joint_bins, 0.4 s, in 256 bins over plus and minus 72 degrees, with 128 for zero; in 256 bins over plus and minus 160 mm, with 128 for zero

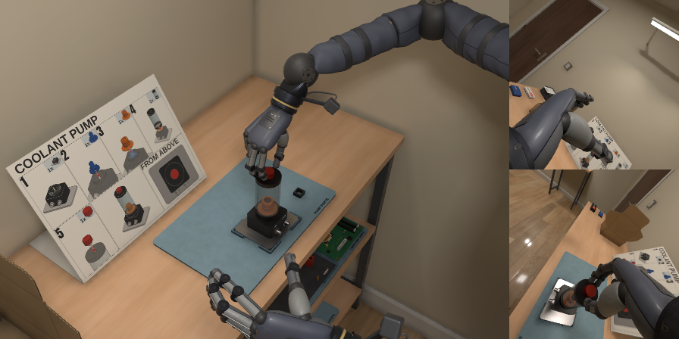R joints 88 50 -100 87 106 -44 -29, 594 -201 1043, 0 -1 -100, 53 85 -1, 30, tips 15 24 124, 24 69 125, 6 69 125, -10 40 66, -21 39 60. L joints -3 30 -1 129 15 -19 103, 531 206 1227, 60 -79 11, -77 -61 -19, 96, tips 15 12 123, 21 -106 124, 4 -106 125, -13 -107 122, -28 -104 102. Torso joints 816. Camera 426 673 1860, 16 -72 -68, -97 -23 0

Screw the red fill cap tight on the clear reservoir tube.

116 106 152 86 148 71 42 80 128 128 128 128 128 128 128 128 128 128 128 128 128 128 128 128 128 128 128 128 128 128 255 128 128 128 128 128 128 128 128 128 128 128 128 128 128 128 127
